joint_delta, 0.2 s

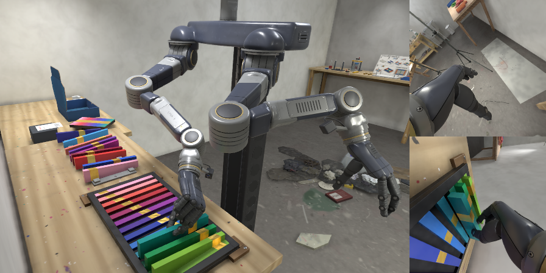R joints -28 71 -101 59 15 -42 23, 461 307 914, 73 1 -68, 0 100 1, 2, tips 15 35 124, 16 59 125, 7 45 63, -10 42 56, -22 42 51. L joints 32 73 92 121 -42 -84 -64, 90 571 999, 4 -4 -100, -4 -100 4, 96, tips 15 12 123, 21 -106 124, 4 -106 125, -13 -107 122, -28 -104 102. Torso joints 636. Base. Camera 730 743 1371, -59 -71 -38, -78 62 3

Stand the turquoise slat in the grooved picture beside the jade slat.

R500497500499495500504498t501511497i501489497m500500500r500500500l501499500 B500500500
